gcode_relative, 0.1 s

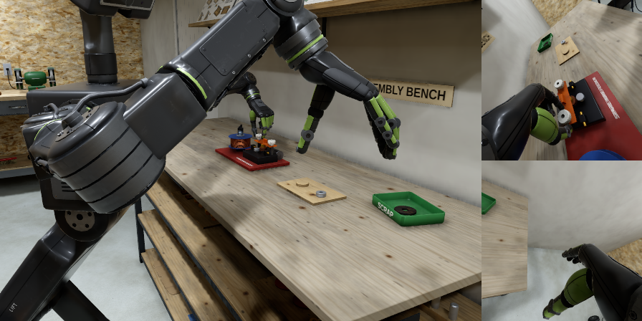R 500 -247 293, 0 0 -100, 100 0 0, 96, tips 15 -12 123, 21 106 124, 4 106 125, -13 107 122, -28 104 102. L 296 707 102, 0 0 -100, -68 74 0, 19, tips 15 -23 124, 15 -70 126, 6 -43 75, -10 -40 66, -22 -39 60. Base. Camera 428 -825 435, -13 95 -27, 99 13 -1

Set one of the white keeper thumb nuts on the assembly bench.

T2 G91 G1 X0.0 Y0.0 Z0.0 A0.0 B0.0 C0.0 S11.2
